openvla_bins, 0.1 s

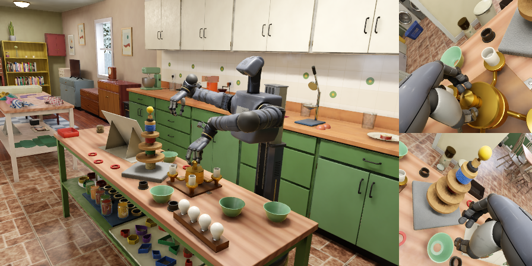R -128 -117 1763, -3 97 26, -80 13 -58, 25, tips 15 27 125, 24 66 125, 6 67 125, -10 41 66, -22 39 59. L -24 150 1521, -4 96 26, 80 -12 58, 35, tips 16 -22 125, 24 -72 125, 7 -72 125, -10 -41 66, -21 -39 59. Base. Camera 663, 3 -97 -26

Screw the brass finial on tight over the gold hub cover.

128 128 128 128 128 128 65 128 128 128 128 128 128 128 128 128 128 128 128 128 128 128 128 128 128 130 91 118 93 128 128 128 128 128 128 128 128 128 128 128 128 128 128 128 128 128 128
